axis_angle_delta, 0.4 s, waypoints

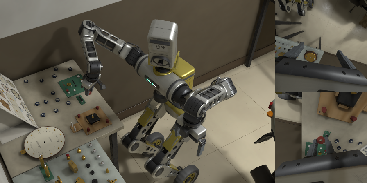R 352 -241 81, 9 -24 -97, 93 36 0, 25. L 325 466 334, 0 0 -100, 0 100 0, 110. Base. Camera 1021 1009 1469, -45 -55 -70, -78 62 1

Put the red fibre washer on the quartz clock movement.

right position: 5.2 10.4 -0.2; rotation: 0.93 0.36 0.03 12.3; gripper: 0.0
left position: 0.0 0.0 0.0
base: 0.0 0.0 0.0
